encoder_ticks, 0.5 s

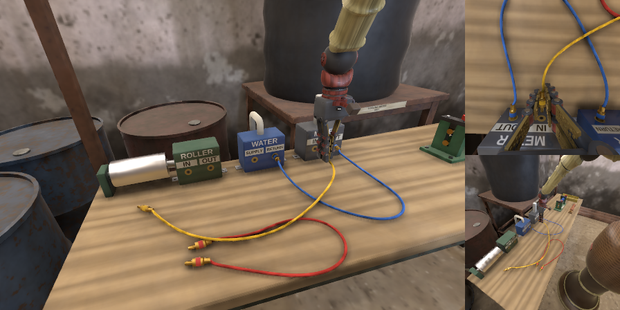R joints 15 52 28 62 0 37 -19, 701 -174 900, 0 0 -100, -7 100 0, 11. Torso joints 419. Base. Camera 133 233 1260, 87 -17 -47, -22 -97 -7
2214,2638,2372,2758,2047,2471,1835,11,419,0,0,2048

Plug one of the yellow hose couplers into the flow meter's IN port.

2211,2659,2357,2732,2047,2490,1837,0,419,0,0,2048
